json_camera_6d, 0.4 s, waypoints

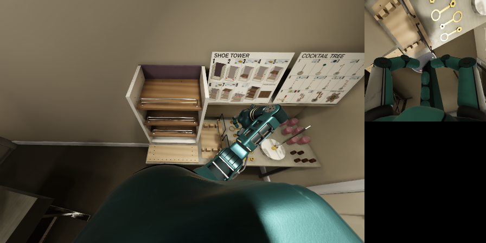R 331 51 705, 0 56 83, 48 72 -49, 27, tips 0 -21 136, 19 11 137, -19 11 136. Base. Head -23 56. Camera 931, 0 -56 -83
{"arm": {"position": [0.331, 0.051, 0.705], "rotation": [0.875, -0.403, 0.269, 0.485, 0.724, -0.491], "gripper": 0.027, "thumb": [0.000, -0.021, 0.136], "index": [0.019, 0.011, 0.137], "middle": [-0.019, 0.011, 0.136]}, "base": [0.000, 0.000, 0.000], "head": [-0.402, 0.976]}

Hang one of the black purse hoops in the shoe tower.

{"arm": {"position": [0.330, 0.104, 0.787], "rotation": [0.874, -0.403, 0.270, 0.485, 0.722, -0.493], "gripper": 0.027, "thumb": [0.000, -0.021, 0.136], "index": [0.019, 0.011, 0.137], "middle": [-0.019, 0.011, 0.136]}, "base": [0.000, 0.000, 0.000], "head": [-0.401, 0.976]}
